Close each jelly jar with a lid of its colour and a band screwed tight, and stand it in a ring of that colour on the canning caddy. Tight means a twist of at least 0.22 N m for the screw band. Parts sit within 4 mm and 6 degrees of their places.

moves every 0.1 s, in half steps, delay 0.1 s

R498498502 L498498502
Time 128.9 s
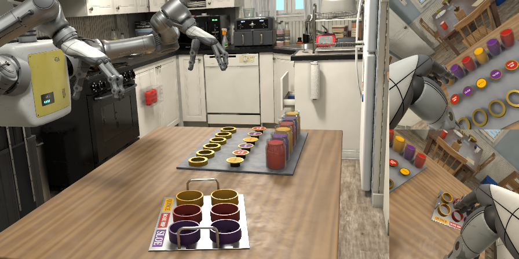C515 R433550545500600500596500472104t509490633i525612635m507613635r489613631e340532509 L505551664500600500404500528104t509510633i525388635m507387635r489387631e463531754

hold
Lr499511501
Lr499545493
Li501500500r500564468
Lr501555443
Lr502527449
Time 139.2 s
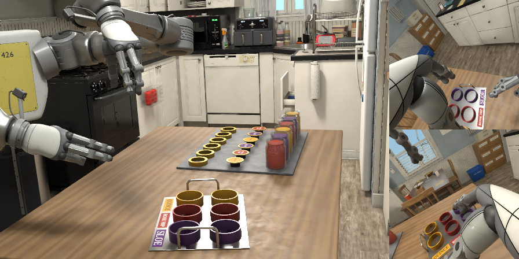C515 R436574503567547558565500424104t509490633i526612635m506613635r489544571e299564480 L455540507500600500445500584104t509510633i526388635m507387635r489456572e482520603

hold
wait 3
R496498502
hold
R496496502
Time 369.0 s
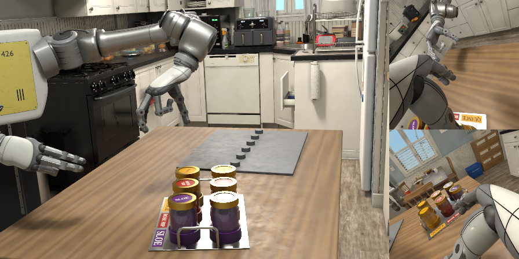C515 R418583512567547558566500424099t509493633i525608635m507608636r489544571e281574485 L475570538501600500588499547100t509507634i526391636m507391636r489456571e487515633

hold
hold
hold
hold
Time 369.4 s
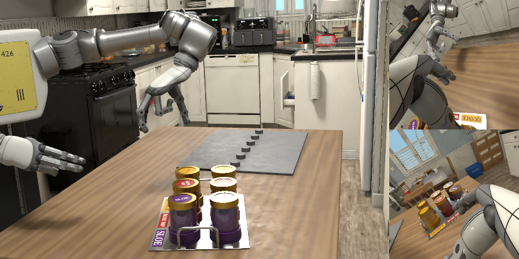C515 R418582512567547558566500424099t509493633i525608635m507608636r489544571e281574485 L475570538501600500588499547100t509507634i526391636m507391636r489456571e487515633

hold
hold
hold
hold
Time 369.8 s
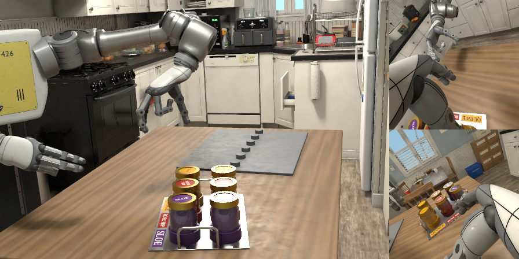C515 R418583512567547558566500424099t509493633i525608635m507608636r489544571e281574485 L475570538501600500588499547100t509507634i526391636m507391636r489456571e487515632

done
